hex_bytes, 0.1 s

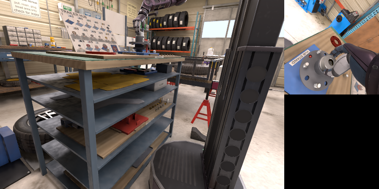R -19 -113 926, 0 100 0, -45 0 -89, 41, tips 12 11 104, 20 65 105, 6 64 105, -8 35 47, -18 35 42. Base. Camera 891, 2 30 95, 100 -5 0

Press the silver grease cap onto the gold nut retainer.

804800834800800800AD1800800800800800800800800800800800800800800800800800800
